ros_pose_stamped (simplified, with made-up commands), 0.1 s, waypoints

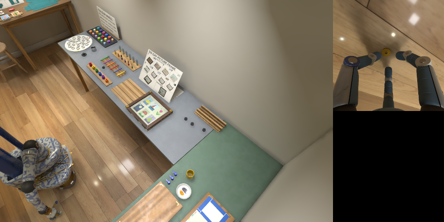R -104 -412 42, 1 0 -100, 17 -99 0, 37, tips 0 -26 146, 23 13 147, -23 13 147. Base. Camera 596 -1276 2186, 33 49 -81, 83 -56 0
pose: {position: {x: -0.1042, y: -0.4123, z: 0.0417}, orientation: {x: -0.996, y: -0.085, z: -0.003, w: 0.001}}
gripper: {position: 0.0369}
thumb: {thumb_x: 0.0000, thumb_y: -0.0264, thumb_z: 0.1463}
index: {index_x: 0.0229, index_y: 0.0133, index_z: 0.1467}
middle: {middle_x: -0.0229, middle_y: 0.0131, middle_z: 0.1467}
base: {forward: 0.0000, left: 0.0000, turn_left: 0.000}

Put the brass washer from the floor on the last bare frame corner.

pose: {position: {x: -0.1048, y: -0.4114, z: 0.0423}, orientation: {x: -0.997, y: -0.081, z: -0.003, w: 0.002}}
gripper: {position: 0.0374}
thumb: {thumb_x: 0.0000, thumb_y: -0.0262, thumb_z: 0.1467}
index: {index_x: 0.0232, index_y: 0.0132, index_z: 0.1468}
middle: {middle_x: -0.0231, middle_y: 0.0135, middle_z: 0.1467}
base: {forward: -0.0008, left: 0.0002, turn_left: 0.000}
